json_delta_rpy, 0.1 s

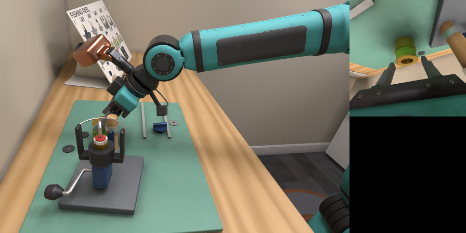R 747 -424 77, 53 -33 -78, 53 85 0, 69. Base. Camera 881 82 408, -49 -70 -52, -85 51 11

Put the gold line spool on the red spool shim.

{"arm": {"position": {"x": -0.5, "y": -0.3, "z": 0.4}, "grip": 0.60}}
